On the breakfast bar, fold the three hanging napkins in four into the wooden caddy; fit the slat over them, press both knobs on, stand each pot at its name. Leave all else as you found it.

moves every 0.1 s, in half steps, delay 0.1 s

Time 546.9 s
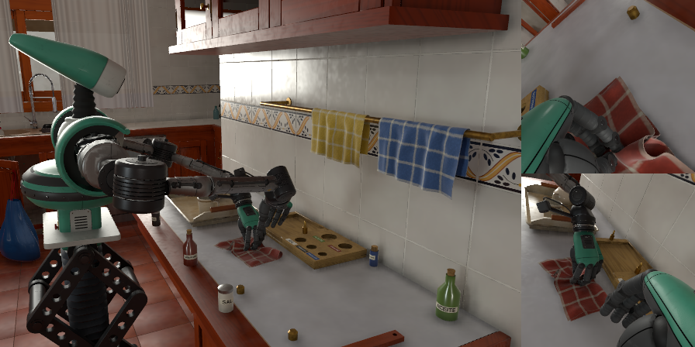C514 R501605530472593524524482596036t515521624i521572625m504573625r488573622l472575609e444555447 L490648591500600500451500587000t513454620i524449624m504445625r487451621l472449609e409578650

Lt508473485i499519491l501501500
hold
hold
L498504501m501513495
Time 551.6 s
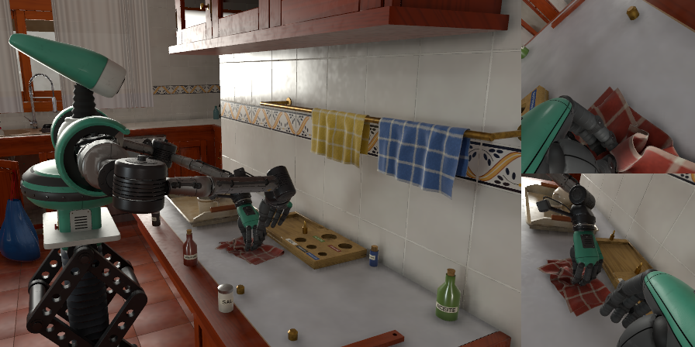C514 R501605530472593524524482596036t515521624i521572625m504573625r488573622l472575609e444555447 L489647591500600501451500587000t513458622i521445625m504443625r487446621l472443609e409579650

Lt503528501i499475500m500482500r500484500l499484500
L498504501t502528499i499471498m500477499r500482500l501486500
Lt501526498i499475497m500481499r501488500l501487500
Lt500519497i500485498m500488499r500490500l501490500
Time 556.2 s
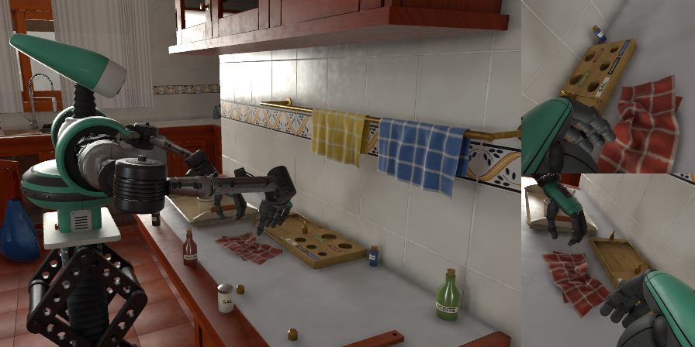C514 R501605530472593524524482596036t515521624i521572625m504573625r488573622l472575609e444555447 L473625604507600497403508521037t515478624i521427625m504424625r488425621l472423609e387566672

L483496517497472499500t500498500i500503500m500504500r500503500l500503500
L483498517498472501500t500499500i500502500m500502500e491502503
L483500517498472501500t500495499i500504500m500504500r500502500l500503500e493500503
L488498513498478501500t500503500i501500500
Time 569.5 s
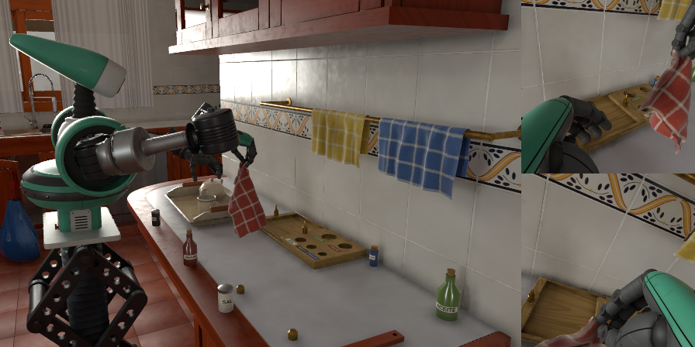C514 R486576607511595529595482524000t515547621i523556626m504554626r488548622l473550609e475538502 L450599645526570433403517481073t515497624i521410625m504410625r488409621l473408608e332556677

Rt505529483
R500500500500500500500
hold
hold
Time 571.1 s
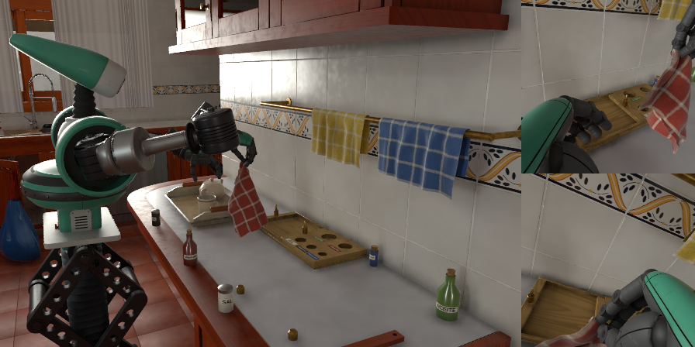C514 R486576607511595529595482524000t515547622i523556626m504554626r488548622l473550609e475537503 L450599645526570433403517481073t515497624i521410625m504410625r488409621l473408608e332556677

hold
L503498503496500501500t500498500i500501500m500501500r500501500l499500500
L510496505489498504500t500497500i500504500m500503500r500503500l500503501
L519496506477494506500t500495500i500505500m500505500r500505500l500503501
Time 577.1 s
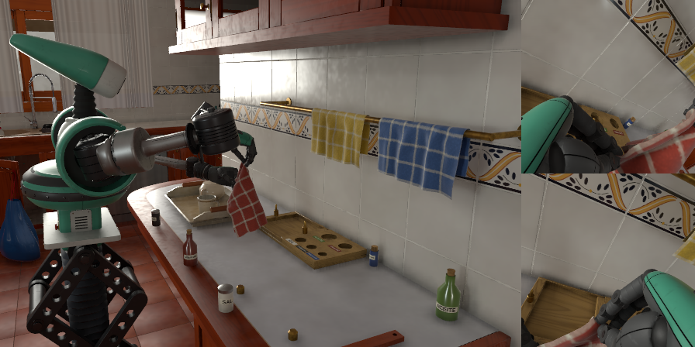C514 R486576607511595529595482524000t515547622i523556626m504554626r488548622l473550609e475538503 L478601625539521410408499460000t514456624i521449626m505451625r488453622l472451609e356580676

hold
hold
hold
hold
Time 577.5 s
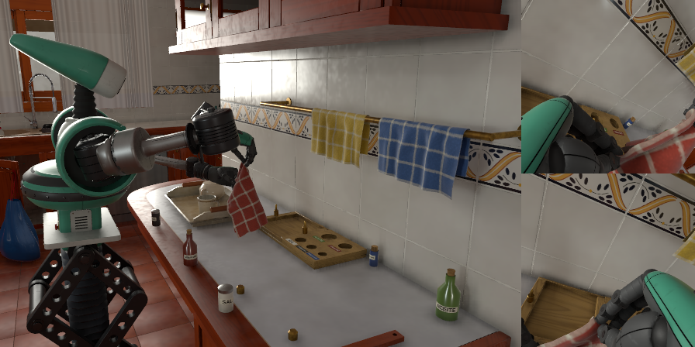C514 R486576607511595529595482524000t515547622i523556626m504554626r488548622l473550609e475538503 L478601625539521410408499460000t514456624i521449626m505451625r488453622l472451609e356580676

hold
R499498498504498500500 L500494500501500502500
R500498496509496501500 L498488501501500504500
R499498492517494504500 L496478500504500505500e499470509
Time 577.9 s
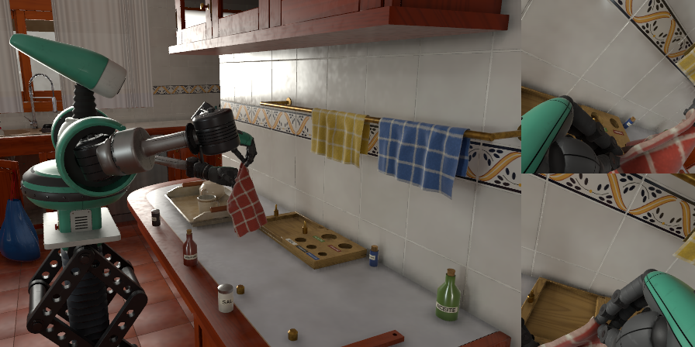C514 R486576607510595530595482524000t515547622i523556626m504554626r488548622l473550609e475538502 L478601625538521410408499460000t514456624i521449626m505451625r488453622l472451609e356579676

R500498487524492506500 L492470496507500508500e499454513
R499496485526490507500 L494464496509500507500e502440516
R501498487526488507500 L495464498509500507500e501438515
R502496489527488509500 L496462500509500507500e504434511
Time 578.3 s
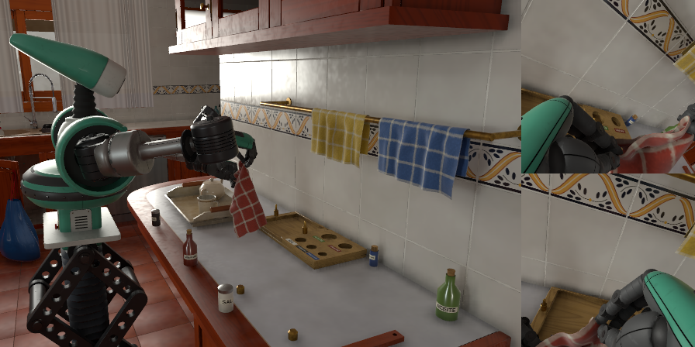C514 R486575606505590544595482527000t515547622i523556626m504554626r488548622l473550609e475542493 L477596625538527411408496460000t515455624i521448626m505452625r488453622l472451609e356570679

R500496489525490510500 L493460498511500507500e501434508
R500500489523490511500 L493460498512500504500e498442505
R500498489523490511500 L495458498514500503500e499446503
R502498489521490511500 L496458495514502503500e503450501
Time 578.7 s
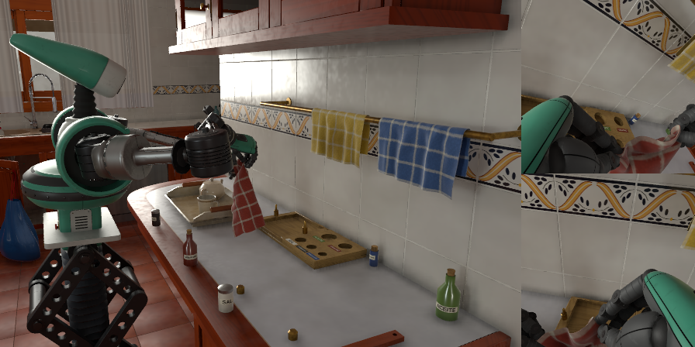C514 R486575604495580560593483531000t515547622i523556626m504554626r488548622l473550609e472547482 L476588625537535414409496459000t515454624i521448626m505452625r488453622l472451609e356557680

R502498489519490512500e484514463 L496458495513502501500e500456500
R503496490519490512500 L496456495515502501500
R501494491520490514500 L496452495517504500500
R500500489516490515500 L497458491519504499500
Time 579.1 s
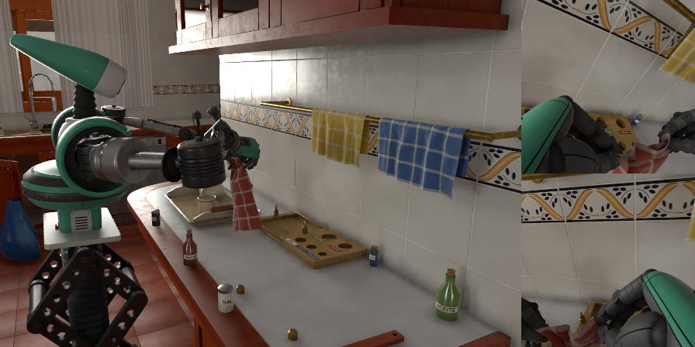C514 R486573603484570570592485536000t515547622i523556626m504555626r488548622l473550609e469550475 L475579624536543417408499460000t515454624i521448626m505452625r488453622l472451609e356548680

R502498489516490515500 L499454485520504497500
R503498490516490515500 L500450483524504495500
R503498490517492517500 L501450480526504495500
R500498489517492517500 L502450478528504494500e512460491
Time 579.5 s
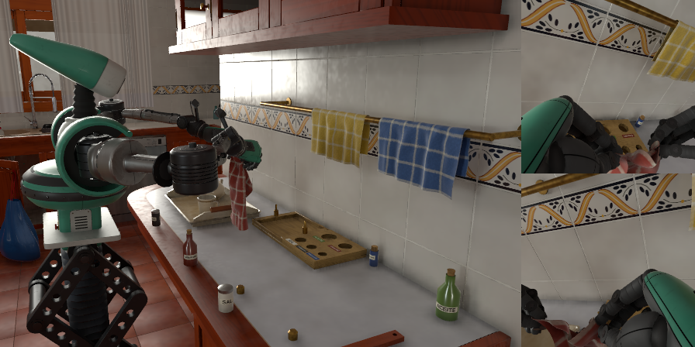C514 R486573601472558576591491541000t515547621i523556626m504555626r488548622l473550609e466553470 L474570622534555423407506463000t515454623i522448626m505452625r488453622l472451609e356542680

R500498489515492518500 L504450475530504493500e515458490
R501498491515492518500 L505448473533504490500
R501496491513492519500 L505448473533506490500
R502500493509494514500 L502462478525504493500
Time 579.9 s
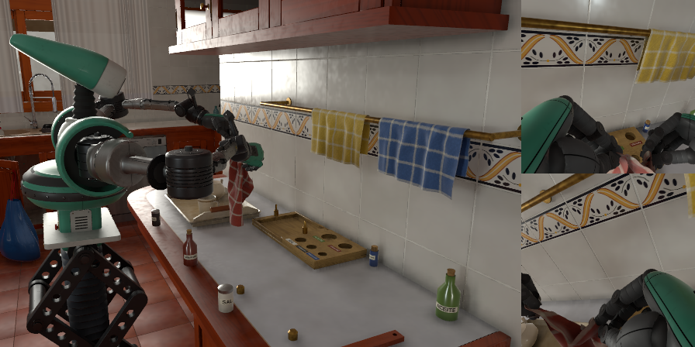C514 R486572599460545580589497546000t515547621i523556626m504555626r488548622l473550609e464554466 L475560618536568436407518468000t515454623i522448626m505452625r488453622l472451609e359534678

R502498495507498508500 L501476487516502496500
L500488494507502497500
R498498501501500502500
hold
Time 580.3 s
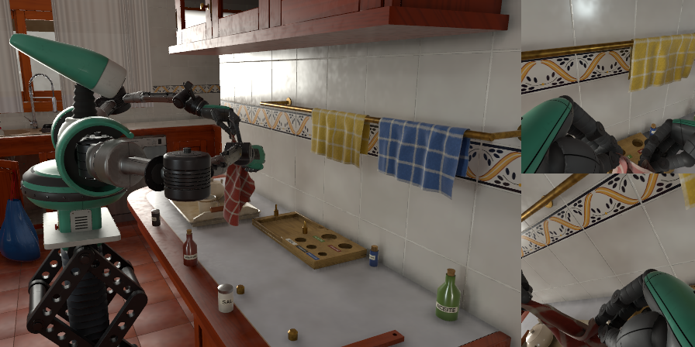C514 R486571598455538581588501548000t515547621i523556626m504555626r488548622l473550609e463554465 L476555615537575444407526473000t515454623i522448626m505452625r488453622l472451609e361530676

hold
R500500500
Rt505525485i497478490m500490494r500501500l499501500
Rt502508495i498492495m500500497r499508500l499507501
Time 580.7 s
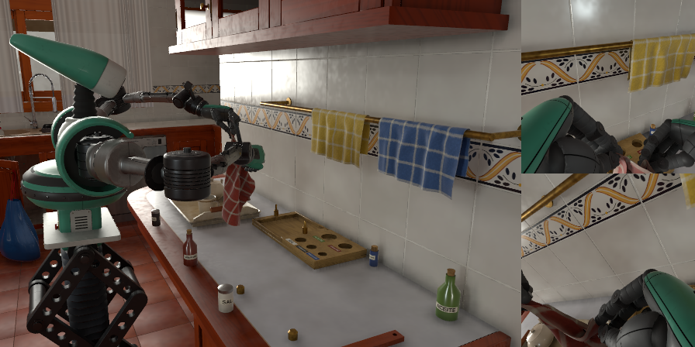C514 R486571598455538581588501548000t515547621i523556626m504555626r488548622l473550609e463554465 L476555615537574444407526473000t515454623i522448626m505452625r488453622l472451609e361530676

Rt501484502i499509499m500512499r499518501l498519501
Rt502474503i500515499m501515499r500522501l500522500
Rt502471504i500516500m501517501r501514500l501516499
Rt500483501i500510500m500509500r501509499l502509499
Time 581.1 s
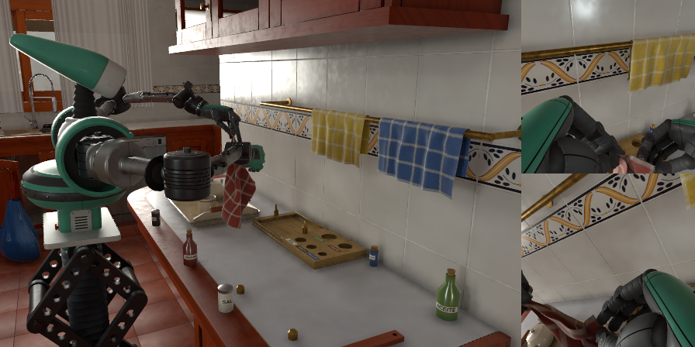C514 R486571598455538581588501548013t515536623i521563625m504564625r487564623l471566610e463554465 L476555615537574444407526473000t515454623i522448626m505452625r488453622l472451609e361530676

Rt500495500i500503500m500503500r500504499
hold
hold
Rt500501500
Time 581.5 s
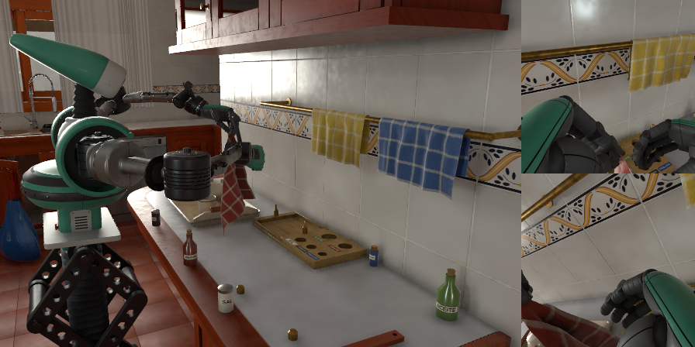C514 R486571598455538581588501548038t515520624i521573625m504573625r488573622l473575609e463554465 L476555615537574444407526473000t515454623i522448626m505452625r488453622l472451609e361530676

hold
hold
hold
R504504488503500501500t500499500m500501500r500501500l500501500
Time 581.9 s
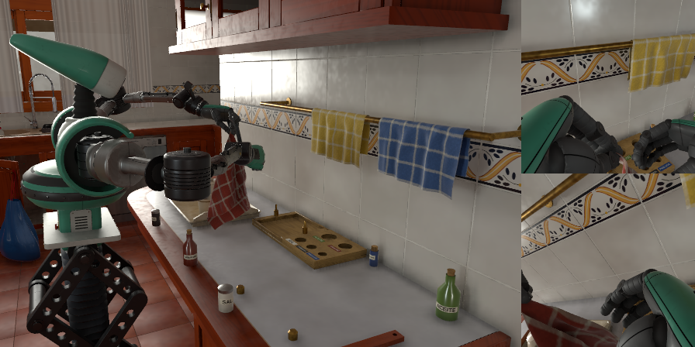C514 R486571598455538581588501548037t515521624i521573625m504573625r487573622l473575609e463554465 L476555615537574444407526473000t515454623i522448626m505452625r488453622l472451609e361530676

R508510471505500502500t500497500i500502500m500503500r500503500l500503500
R515522449508498505500
R521534435511498507500i500503500l500503500
R522548432513500506500r500501500l500501500
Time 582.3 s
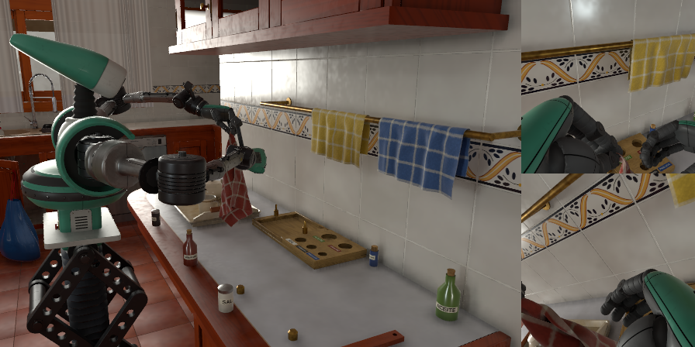C514 R487574593454534582587502548040t515519624i521574625m504575625r487575622l473577609e460557461 L476555615537574444407526473000t515454623i522448626m505452625r488453622l472451609e361530676

R517558438513498506500t500499500i500502500m500501500r500501500l500501500
R512568446511498507500r500501500
R510576452510496505500t500498500i500501500m500502500r500502500l500502500
R505576462508496504500i500501500
